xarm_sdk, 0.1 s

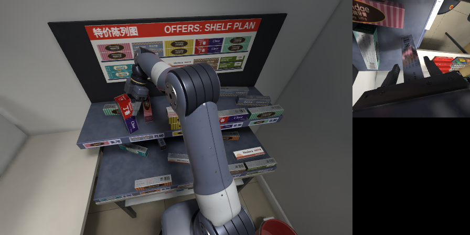R 526 261 407, -25 43 -87, -87 -50 1, 67. Base. Head -10 46. Camera 21 140 840, 69 -12 -72, -17 -99 0
arm.set_servo_cartesian([525.9, 261.4, 407.0, 179.6, 29.6, -60.4])
arm.set_gripper_position(519)
base.move(0.0, 0.0, 0.0)
head.move(-9.8, 45.8)

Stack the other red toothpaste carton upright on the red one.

arm.set_servo_cartesian([525.5, 261.6, 393.0, 179.8, 44.4, -60.2])
